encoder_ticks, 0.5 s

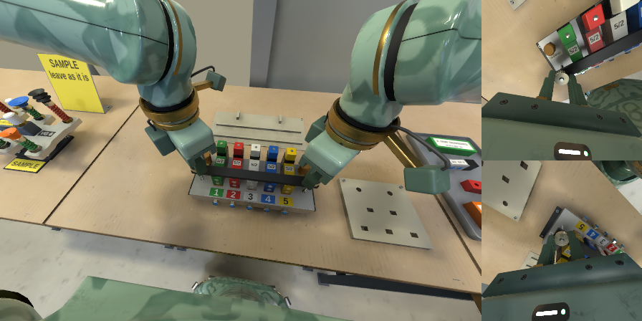R joints 118 35 -83 131 144 -116 -91, 387 -111 99, 0 0 -100, -73 68 0, 25. L joints 137 37 -102 132 140 -96 77, 389 121 99, 1 0 -100, -68 -74 -1, 26. Torso joints 167. Base. Camera 221 9 366, 57 7 -82, 13 -99 0
3394,2451,1108,3541,3687,731,1008,25,3604,2467,892,3547,3645,957,2925,26,167,0,0,2048

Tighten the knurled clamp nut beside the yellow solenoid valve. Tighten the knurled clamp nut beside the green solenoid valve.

3550,2451,950,3537,3654,908,1636,0,3454,2480,1048,3548,3670,799,2293,0,166,0,0,2048
